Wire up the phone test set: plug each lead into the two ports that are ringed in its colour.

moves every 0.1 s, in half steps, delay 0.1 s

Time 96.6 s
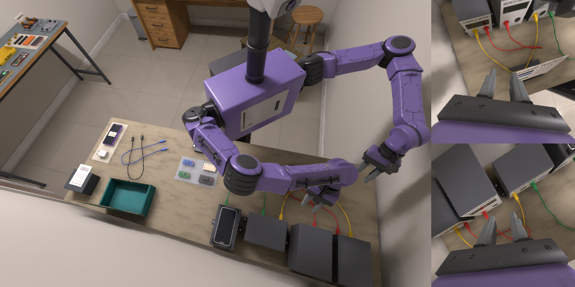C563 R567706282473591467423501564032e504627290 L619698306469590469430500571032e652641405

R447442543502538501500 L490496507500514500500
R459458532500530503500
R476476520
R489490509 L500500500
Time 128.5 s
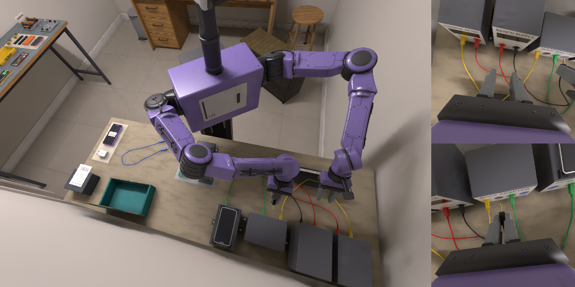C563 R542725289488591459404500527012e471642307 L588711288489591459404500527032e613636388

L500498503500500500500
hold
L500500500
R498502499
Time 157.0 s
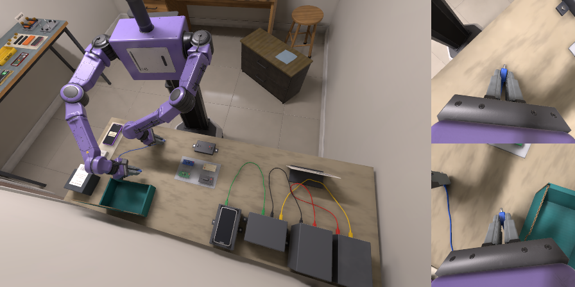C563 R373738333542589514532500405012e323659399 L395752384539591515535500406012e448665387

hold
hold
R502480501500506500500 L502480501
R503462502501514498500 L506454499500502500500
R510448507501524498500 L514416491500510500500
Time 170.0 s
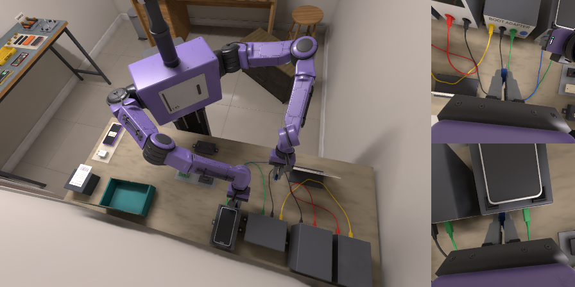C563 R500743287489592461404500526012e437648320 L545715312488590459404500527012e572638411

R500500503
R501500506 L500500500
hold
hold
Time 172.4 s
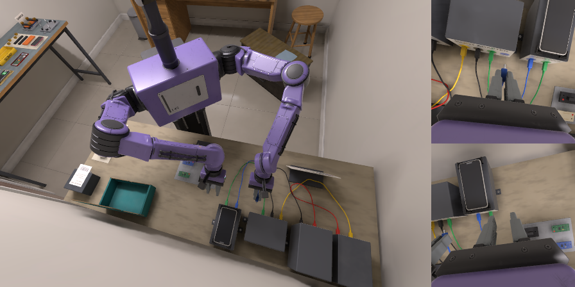C563 R476713297489591459404500527032e413616316 L524726293489591459404500526012e561642385

hold
L498502499
L497514488
L492532474
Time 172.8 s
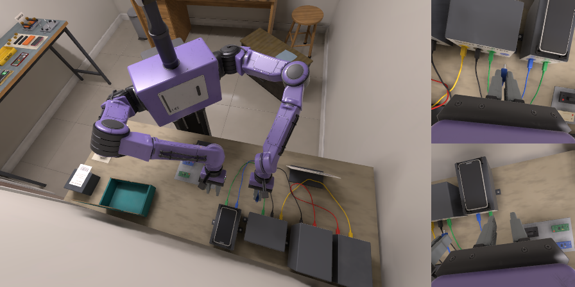C563 R476713297488591459404500527032e413616317 L524727292489591459404500526012e561642385

L490548463
L490558463
L493562473
L496560485
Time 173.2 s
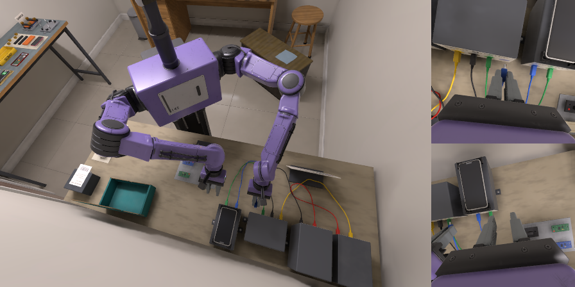C563 R476713297488591459404500527032e413616317 L522734287489591460404500526012e557646380

L497550493
L499536494
L497522493
L497510488
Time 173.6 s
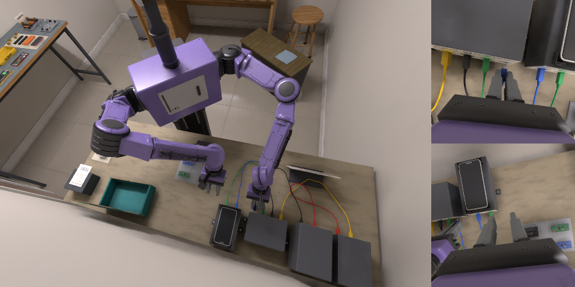C563 R476713297488591459404500527032e413616317 L522743285489591459404500526012e555652376

L495502486
L495500486
hold
L497500493
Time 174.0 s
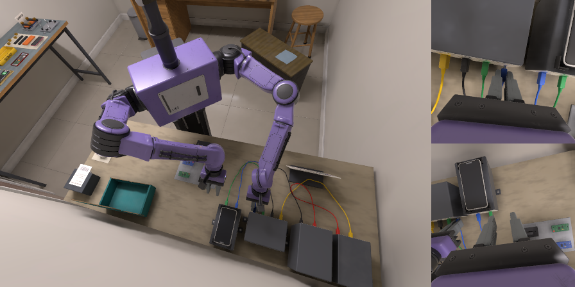C563 R476713297488591459404500527032e413616317 L521743283489591459404500526012e553654375

hold
hold
L494500484
L492500474
L489500465
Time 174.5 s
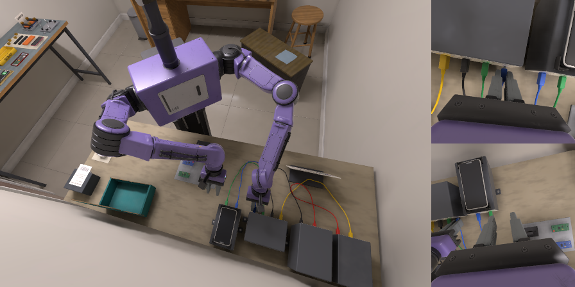C563 R476713298488591459404500527032e413616317 L521743283489591460404500526012e552654374

L488500462
hold
R497504490
R495506486 L492500477
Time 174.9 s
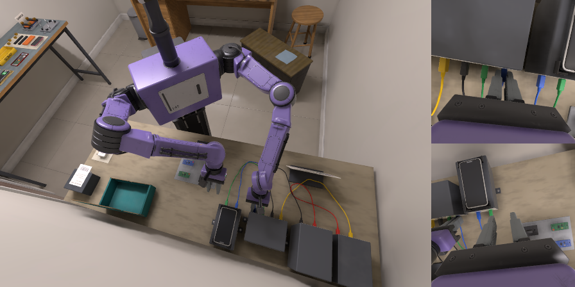C563 R477712299488590459404500527032e414616317 L521743282489592461404500526012e550655372

L495500489494500501500
L498500499
L499500504
L498500506
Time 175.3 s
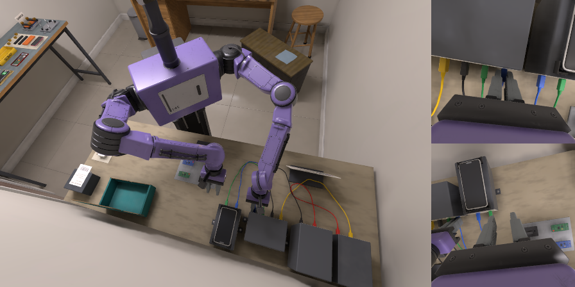C563 R476713297488591459404500527032e413616316 L521743282489591460404500526012e552654374

R500500500 L499500504
R503498502 L499500504
hold
L501500506
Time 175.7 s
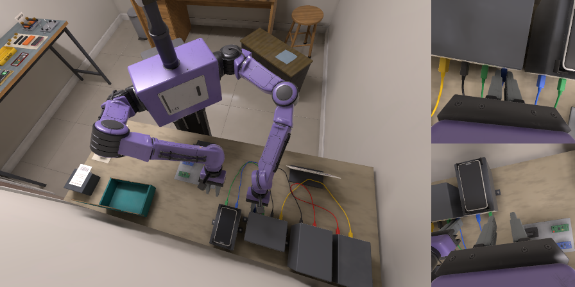C563 R476713297488591459404500527032e413616316 L521743282489591459404501527012e552654374

L501500506502500501520
hold
hold
L499498502
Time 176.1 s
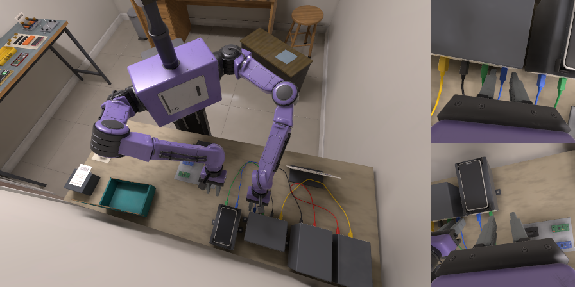C563 R476713297488591459404500527032e413616317 L521744283489591459404500526032e553654375

R498500499 L497496500
L498478503
L503454510
L509424519
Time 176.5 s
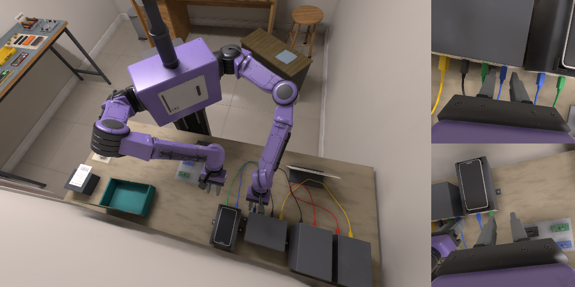C563 R476713297488591459404500527032e413616317 L521743283489591460404500526032e553653375

R499500502 L515402528
L524390535
L532388541
L537392541
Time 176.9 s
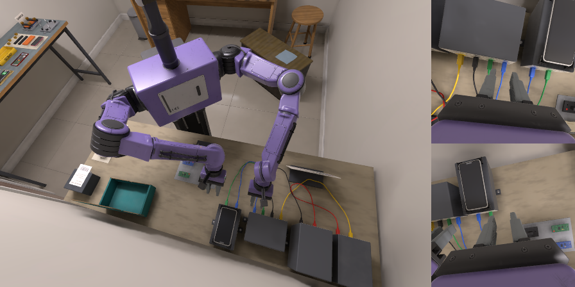C563 R476713297488591459404500527032e413616316 L524725288489591459404500526032e560642383

L535398540
L530416534
L521438525
L512466514
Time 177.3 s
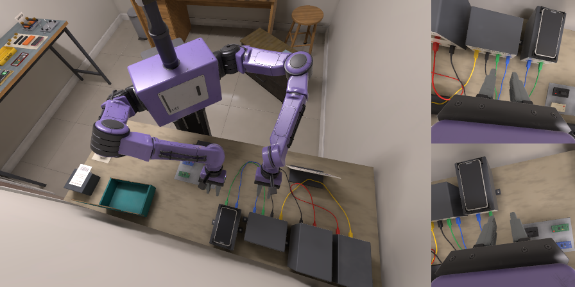C563 R476713297488591459404500527032e413616316 L530709294489591459404500526032e564635393

L506484505
hold
hold
hold
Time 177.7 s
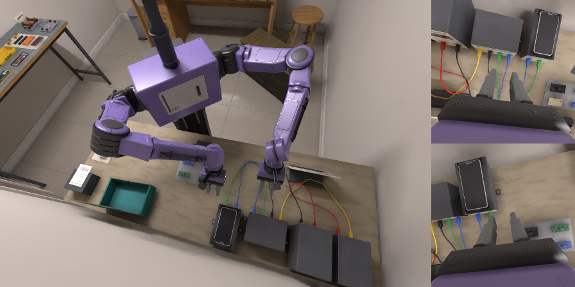C563 R476713297488591459404500527032e413616317 L531706295489591460404500526032e565634394

L499500502
hold
hold
hold
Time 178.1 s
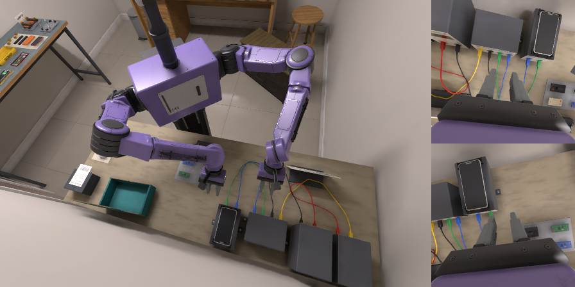C563 R476713297488591459404500527032e413616317 L531706295489591460404500526032e565634394

hold
hold
hold
hold
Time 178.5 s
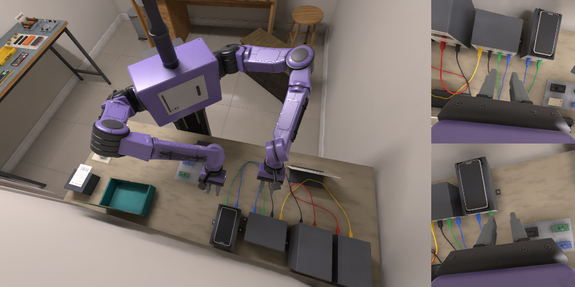C563 R476713297488591459404500527032e413616317 L531706295489591460404500526032e565634394

done
